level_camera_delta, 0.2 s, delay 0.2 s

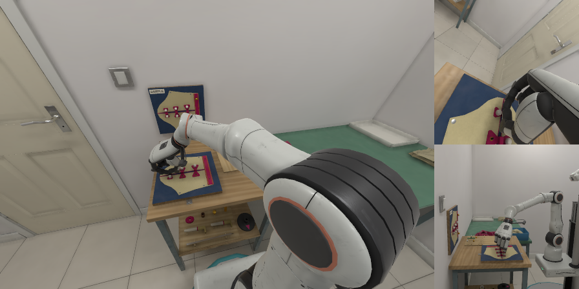R -218 501 459, 1 98 17, -100 0 5, 0, tips 24 59 154, 29 73 155, 9 64 88, -15 61 79, -32 60 72. Base. Head -14 37. Camera 552, 0 60 80, 100 0 0

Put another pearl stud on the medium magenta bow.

R500493500500500500501t500497500i498503501m500500501r501500501l500499501 B500500500
